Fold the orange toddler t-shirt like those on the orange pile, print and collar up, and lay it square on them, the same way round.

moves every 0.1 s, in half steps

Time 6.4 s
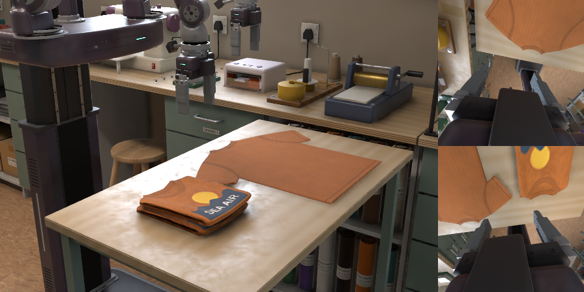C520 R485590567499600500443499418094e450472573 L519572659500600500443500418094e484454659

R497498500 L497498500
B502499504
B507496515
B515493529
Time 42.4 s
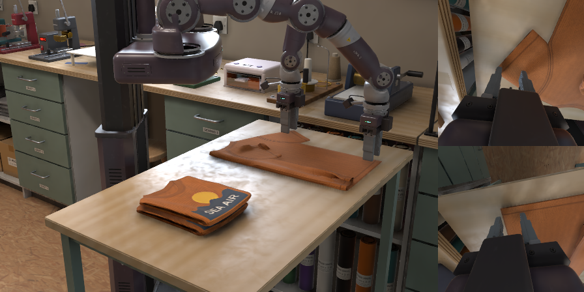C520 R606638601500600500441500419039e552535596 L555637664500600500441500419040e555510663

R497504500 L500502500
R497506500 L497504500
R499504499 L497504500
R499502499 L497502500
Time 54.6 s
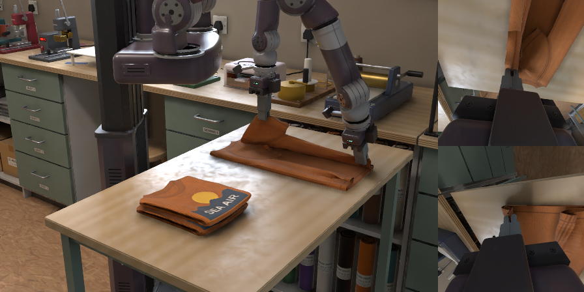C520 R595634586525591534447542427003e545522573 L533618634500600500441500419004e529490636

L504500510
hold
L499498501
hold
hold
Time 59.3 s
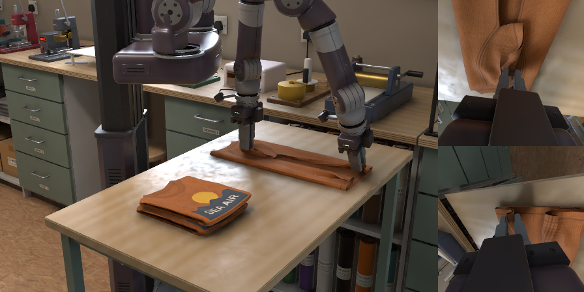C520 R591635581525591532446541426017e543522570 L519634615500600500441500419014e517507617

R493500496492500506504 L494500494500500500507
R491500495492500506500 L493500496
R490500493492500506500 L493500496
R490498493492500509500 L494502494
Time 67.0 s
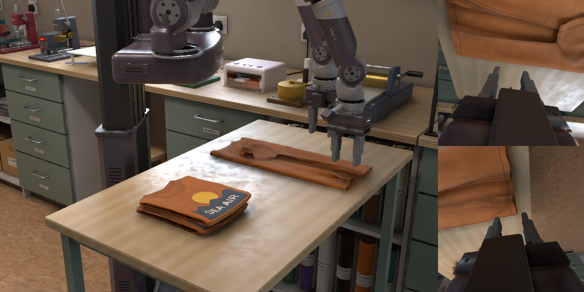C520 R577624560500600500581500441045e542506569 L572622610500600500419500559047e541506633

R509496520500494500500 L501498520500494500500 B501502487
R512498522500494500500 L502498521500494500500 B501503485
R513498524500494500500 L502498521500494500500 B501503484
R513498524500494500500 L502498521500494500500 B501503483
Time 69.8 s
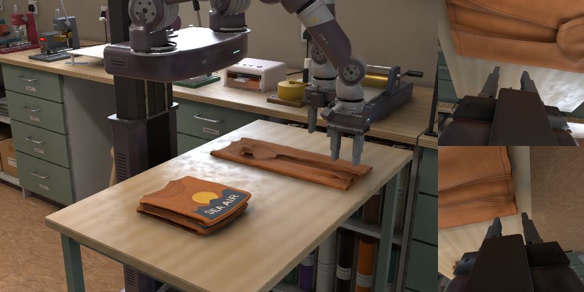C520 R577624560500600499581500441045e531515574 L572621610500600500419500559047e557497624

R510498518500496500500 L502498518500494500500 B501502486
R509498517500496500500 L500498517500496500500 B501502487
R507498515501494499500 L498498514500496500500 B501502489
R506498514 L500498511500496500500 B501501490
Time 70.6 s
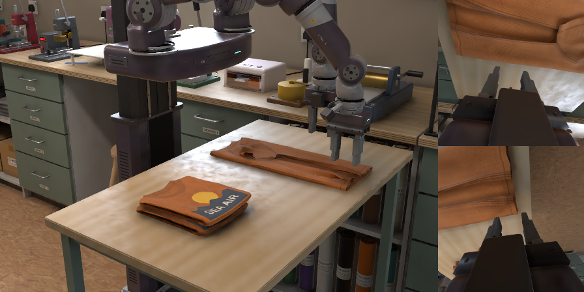C520 R577624559500600500581500441045e530517575 L572621610500600500419500559047e559496622

L499500501
hold
hold
R499500501 L507498493
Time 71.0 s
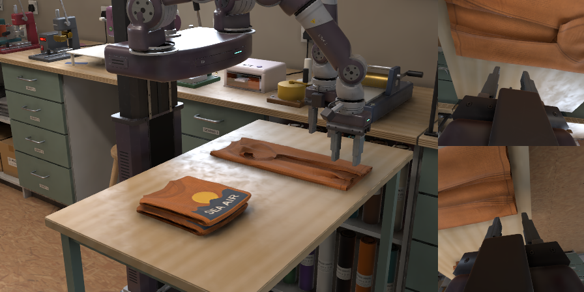C520 R577624559500600500580500441045e530517575 L572622609500600500419500559047e559496622

R499502501 L517498483
R499504501 L525500474
R499504501501500501500 L528502471
R499504501 L529504470
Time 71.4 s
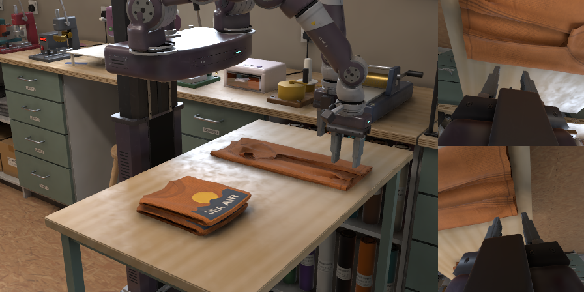C520 R577625560499600500580501441045e530518575 L578622604500600500419500559047e560499621

R499506501501498501500 L530504468
R497508503 L530506468
R497508503501500501500 L532508469
R499508501501500501500 L530510471501498499500
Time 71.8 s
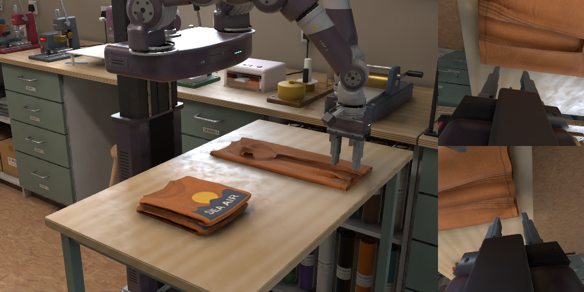C520 R577627560498600501581503441045e531521575 L586624597500600500419500559047e562504620

R499510501501500501500 L529510470
R496512502503500503500 L526512472
R496512502 L523514475
R499512501501500501500 L522516480500500503500
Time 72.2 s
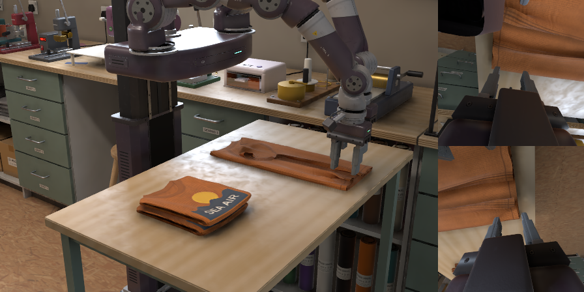C520 R577630560496600503581505441045e531524574 L592627591499600501419499559047e564511618

R499510501503500503500 L518518484503500506500
R499510501 L514518486503500506500
R499510501501500501500 L512518487504500504500
R496510502503500503500 L510518490504500504500
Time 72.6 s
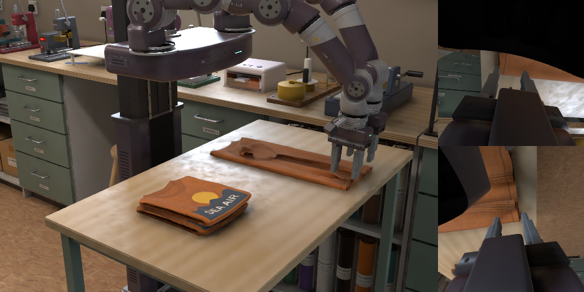C520 R577633560494600505581508441045e531528574 L596632588495600504419493559047e566520618

R497506500 L506514494502500504500
R497502500 L503506497501500501500
L500500500
L497498503500500500500
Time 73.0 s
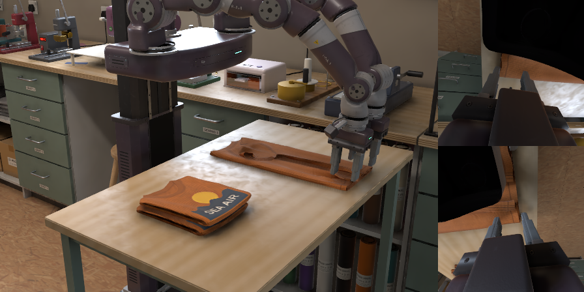C520 R577634560493600505581509441045e532530573 L596634587493600505419491559047e566525617

L499498501
hold
hold
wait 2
R497498500 L497496500
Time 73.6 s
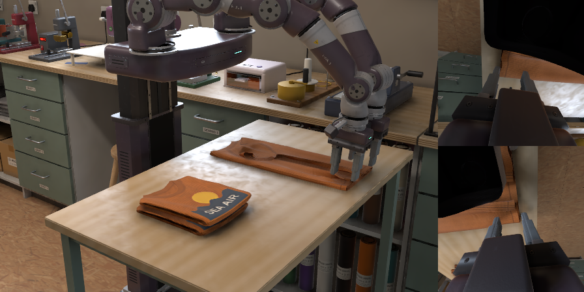C520 R577634560493600505581509441045e532529573 L596634587493600505419491559047e566525617

L496496499
hold
R496498502
hold
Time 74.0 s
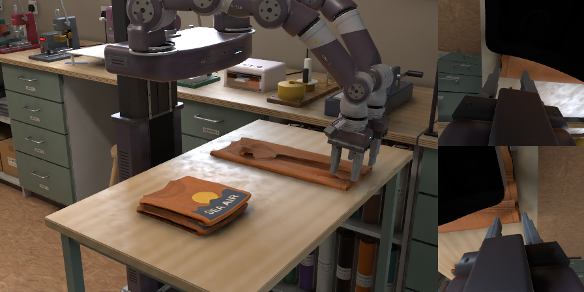C520 R577634560493600505581509441045e531529573 L596633587493600505419491559047e566525617

R497498500
R497502500 L497502503
R497506500 L499506501
R497510500499500501500 L500510503
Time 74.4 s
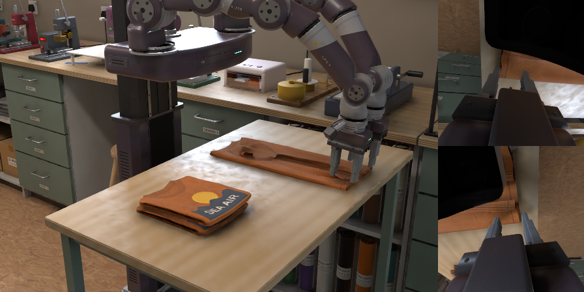C520 R577635560493600505580509441045e531530573 L596635587493600505419491559047e566525617

R497512500 L500512503
R496512502 L500514503
R496510502 L500514503
R496508502 L499508501
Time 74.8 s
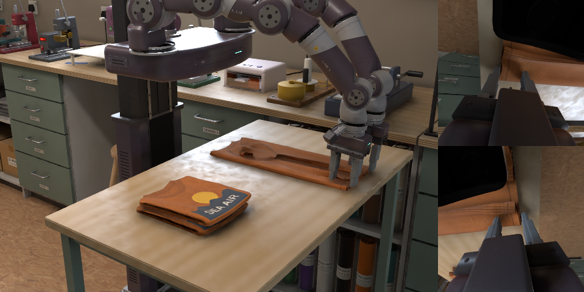C520 R577638560492600505580509441045e532533573 L597638587493600505419491559047e567529617

hold
L496498502500500500497
R499498501 L497498503500500500509
L499498501
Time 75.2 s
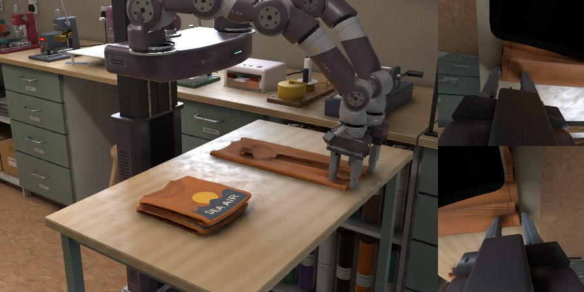C520 R577638560493600505580509441045e532534573 L596638588493600505419491559046e567529617

hold
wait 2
L499500501
R497502500 L499502501
R497504500 L496504502
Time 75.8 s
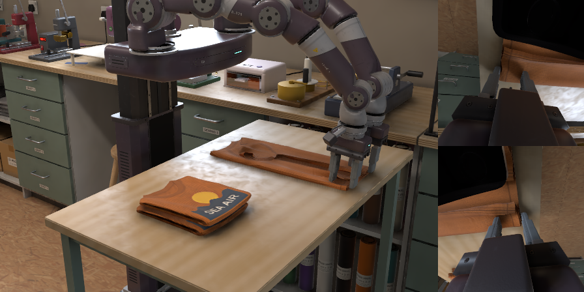C520 R577639560492600505580509441045e532534573 L597639588493600505419491559046e567530617

R497506503 L496504502
R497506503 L499506501
R497504500 L499506501
R497504500
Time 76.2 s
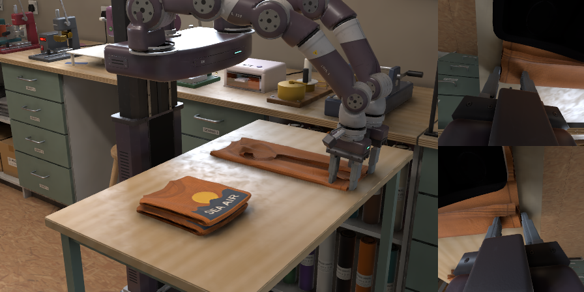C520 R576640560493600505580509441045e532535573 L596639587493600505419492559046e567530617

R499506501
R499506501
R497504500
R497506500
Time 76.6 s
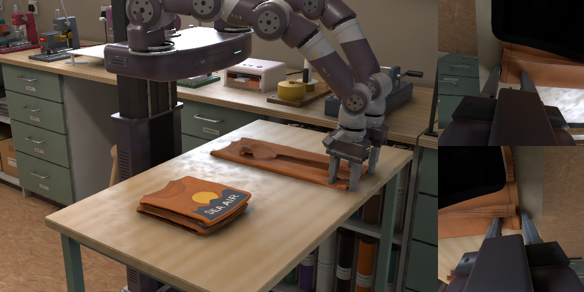C520 R576641560493600505580509441045e532537573 L596639587493600505419492559046e567531617

hold
R497504500
hold
L497506503
hold
R496504502 L497504503
R494504503 L496504504
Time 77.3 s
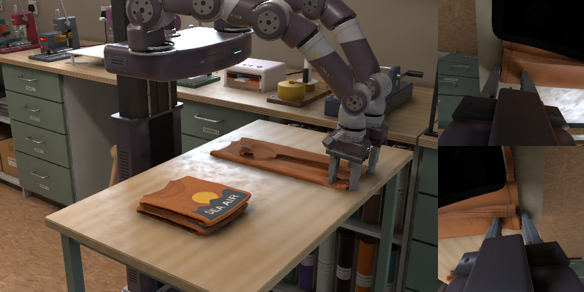C520 R576641560493600504581508441045e532537573 L597639588493600505419492559046e567531617

R493504504500500500496 L493504504501500501497
R492504506 L492504506
R492504506501500501492 L490504507500500500493
R492504506 L490504507
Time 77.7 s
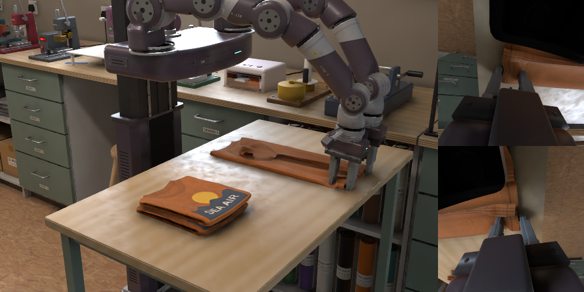C520 R576641561492600505581509441037e532536574 L596640588494600504419493559039e567529617

R493504504500500500496 L490504507501500501495
R490504504
R493504504500500500496 L493504507501500501495
R493504504 L492504509
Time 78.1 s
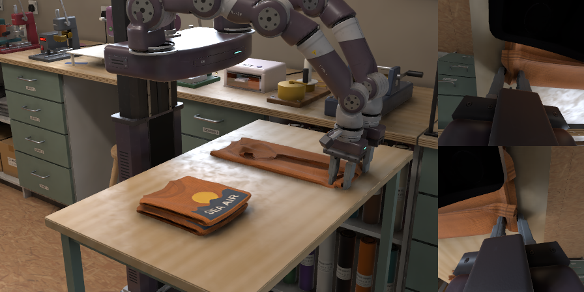C520 R575641561492600505580509441029e532535574 L595640589493600504419492559029e566529617

R493504504500500500495 L490504507501500501496
R492504506 L492504506
R492506506500500500495 L492504506501500501495
R492504506 L492504506
